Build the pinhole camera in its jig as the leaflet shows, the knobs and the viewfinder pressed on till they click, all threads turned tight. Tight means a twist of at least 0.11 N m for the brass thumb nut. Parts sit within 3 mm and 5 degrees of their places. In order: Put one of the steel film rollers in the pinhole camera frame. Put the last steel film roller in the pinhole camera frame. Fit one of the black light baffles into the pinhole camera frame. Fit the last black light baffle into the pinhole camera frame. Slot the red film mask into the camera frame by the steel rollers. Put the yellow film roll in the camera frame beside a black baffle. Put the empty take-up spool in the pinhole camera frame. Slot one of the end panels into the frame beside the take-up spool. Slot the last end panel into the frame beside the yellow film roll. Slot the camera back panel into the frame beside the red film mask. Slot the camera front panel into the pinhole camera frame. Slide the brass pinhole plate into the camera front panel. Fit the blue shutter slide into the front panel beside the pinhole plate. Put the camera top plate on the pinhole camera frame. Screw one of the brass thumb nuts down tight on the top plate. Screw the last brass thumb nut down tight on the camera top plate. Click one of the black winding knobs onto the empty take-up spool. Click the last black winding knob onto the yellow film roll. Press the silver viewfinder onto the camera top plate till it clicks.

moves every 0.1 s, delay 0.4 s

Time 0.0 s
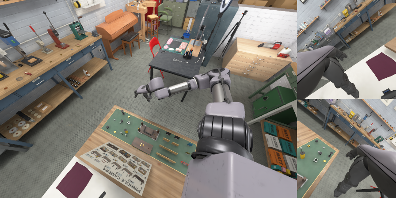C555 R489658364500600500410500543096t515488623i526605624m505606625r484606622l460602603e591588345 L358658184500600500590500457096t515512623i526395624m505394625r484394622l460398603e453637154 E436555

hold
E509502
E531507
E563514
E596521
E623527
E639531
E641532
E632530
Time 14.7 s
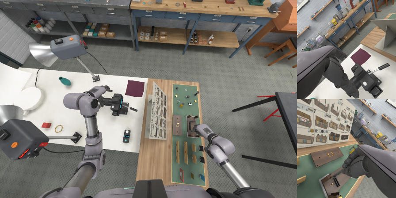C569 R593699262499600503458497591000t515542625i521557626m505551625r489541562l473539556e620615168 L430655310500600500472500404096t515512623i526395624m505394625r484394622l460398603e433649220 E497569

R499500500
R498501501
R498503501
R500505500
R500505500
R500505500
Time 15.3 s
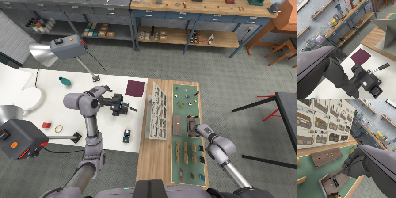C569 R593698262499600503458497591000t515542625i521557626m505551625r489541562l473539556e620615168 L430655310500600500472500404096t515512623i526395624m505394625r484394622l460398603e433649220 E497569

R500505500
R500505500
R500505500
R500505500
R500503500
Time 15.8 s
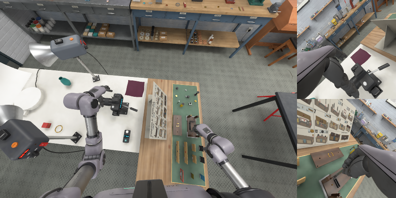C569 R592700262499600503458497591000t515542625i521557626m505551625r489541562l473539556e617617167 L430655310500600500472500404096t515512623i526395624m505394625r484394622l460398603e433649220 E497569

R500502500
hold
hold
R502504500499500502500
R503509501499500504500
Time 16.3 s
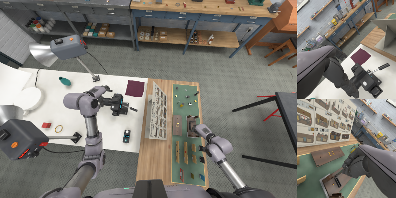C569 R592703262499600503458497591000t515542625i521557626m505551625r489541562l473539556e615619167 L430655310500600500472500404096t515512623i526395624m505394625r484394622l460398603e433649220 E497569

R503512501499500504500
R502513501500500503500
R501513500
R500513500
R499512500
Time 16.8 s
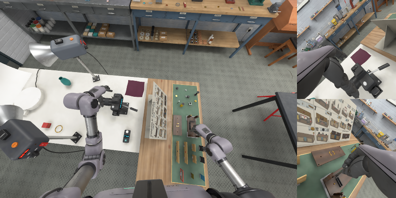C569 R593705262495600502458496591000t515542625i521557626m505551625r489541562l473539556e616620169 L431655310500600500472500404096t515512623i526395624m505394625r484394622l460398603e433649220 E497569

R500510500
R500506500
hold
hold
hold
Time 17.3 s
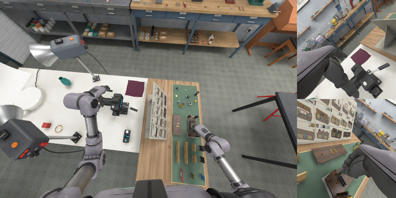C569 R593712262494600502458495591000t515542625i521557626m505551625r489541562l473539556e611625170 L430655310500600500472500404096t515512623i526395624m505394625r484394622l460398603e433649220 E497569

Rt501502499i500498499
Rt500501500i500499500
Rt500499500i500501500m500501500
Ri500501500
Rt500499500i500501500m500502500
Rt500499500i500502500m500503500
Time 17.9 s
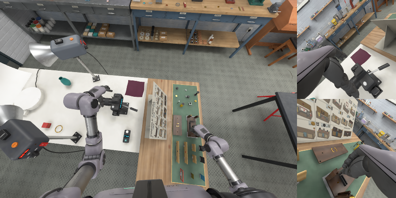C569 R593713262494600502458495591000t515541625i521557626m505551625r489541562l473539556e611625170 L430655310500600500472500404096t515512623i526395624m505394625r484394622l460398603e433649220 E497569

Rt500495500i500505500m500507500
Rt500492500i501508499m500512500r500500502l500499502
Rt500489500i501509499m500514500r500499503
Ri501505499m500509500r500499504l500499503
Ri500501500m500503500
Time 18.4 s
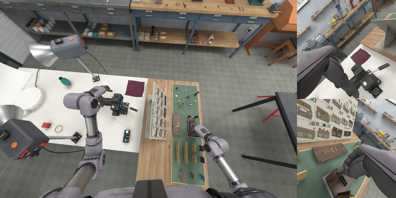C569 R593713262494600502458495591004t514539625i522560626m505554625r489541562l473539556e611625170 L430655310500600500472500404096t515512623i526395624m505394625r484394622l460398603e433649220 E497569

Ri500498500
R500495500
R500485500
R499476505
R497470514499502500500
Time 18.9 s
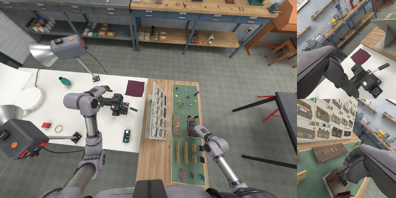C569 R593713262494600502458495591024t514528625i522567625m505566625r489540566l473537559e611625170 L430655310500600500472500404096t515512623i526395624m505394625r484394622l460398603e433649220 E497569

R492473527499503500500
R487485540500504499500
R484495550500506499500
R483499552499506499500
R484499553499506498500
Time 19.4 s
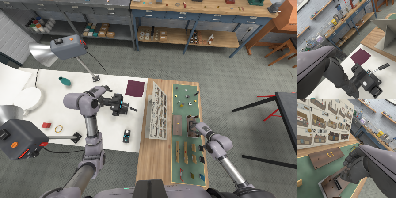C569 R592701268494600501460496592023t514528625i522566625m505566625r489540566l473537559e616621172 L431655310500600500472500404096t515512623i526395624m505394625r484394622l460398603e433649220 E497569

R484499553500506498500
R483500552500506498500
R483500552499506498500
R484500552499506498500
R485500552500506498500
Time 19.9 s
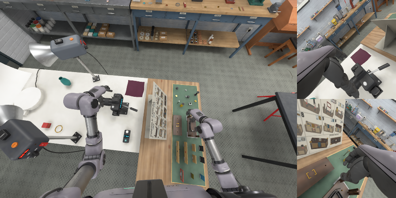C569 R583700295496600501470498595023t514528625i522566625m505566625r489540566l473537559e594644191 L430655310500600500472500404096t515512623i526395624m505394625r484394622l460398603e433649220 E497569

R486505544500505498500
R489513534500504499500
R493519522
R498519510500501499500
R500513502
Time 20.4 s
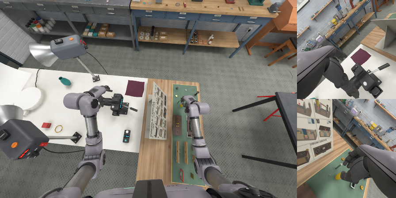C569 R574701322499600500480500598023t514528625i522566625m505566625r489540566l473537559e573651218 L430655310500600500472500404096t515512623i526395624m505394625r484394622l460398603e433649220 E497569

hold
R501502499
hold
hold
hold
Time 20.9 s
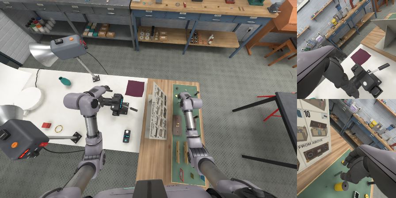C569 R572708328499600499482501598023t514528625i522566625m505566625r489540566l473537559e569651225 L430655310500600500472500404096t515512623i526395624m505394625r484394622l460398603e433649220 E497569

R500509499501501500500
R500517499
R500519499
R500515500
R500509500
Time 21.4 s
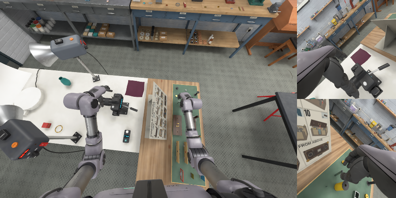C569 R573710327500600500483500599023t514528625i522566625m505566625r489540566l473537559e568651225 L431655310500600500472500404096t515512623i526395624m505394625r484394622l460398603e433649220 E497569

hold
hold
hold
Rt501504499i500499500m500499500
Rt501507499i500496500m500496500
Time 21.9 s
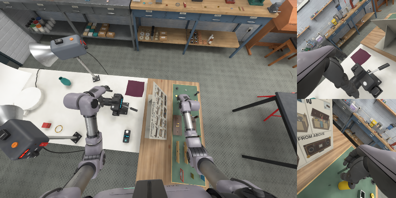C569 R573716327500600500483500599023t514528625i522566625m505566625r489540566l473537559e568651225 L430655310500600500472500404096t515512623i526395624m505394625r484394622l460398603e433649220 E497569

hold
Rt500504500i500496500m500496500
Rt500503500i500496500m500495500
Ri500496500
Rt500503500i500496500m500495500
Rt500503500i500496500m500495500
Rt500503500i500496500m500495500
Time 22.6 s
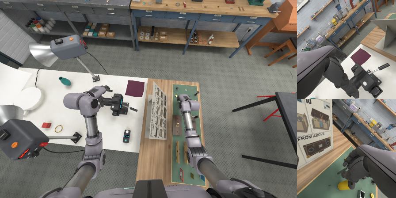C569 R573716327500600500483500599012t515535624i522562625m505562625r489540566l473537559e568651225 L430655310500600500472500404096t515512623i526395624m505394625r484394622l460398603e433649220 E497569

Rt500504500i500495500m500495500
Rt500502500i500495500m500495500
Rt500501500i500499500m500499500
R500499500t500503499i500499499m500499499r500500499l500500499
R500490500r500500498l500500498
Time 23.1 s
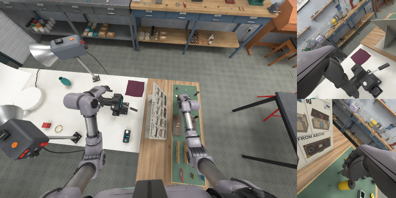C569 R573716327500600500483500599002t515538624i521556625m505555625r489540566l473537559e568651225 L430655310500600500472500404096t515512623i526395624m505394625r484394622l460398603e433649220 E497569

R500478500r500500497
R500465500l500500498
R501457498500499499500
R505455491500495500500r500501499l500501498
R510457481500490500500
